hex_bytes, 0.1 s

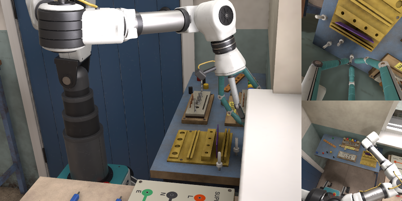R 221 496 941, 27 96 -7, 24 0 97, 18, tips 0 -16 199, 13 8 200, -13 8 199. Base. Camera 569, -3 41 91, 100 7 0

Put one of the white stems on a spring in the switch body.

800800800800800800E5F800800800800800800800800800800800800
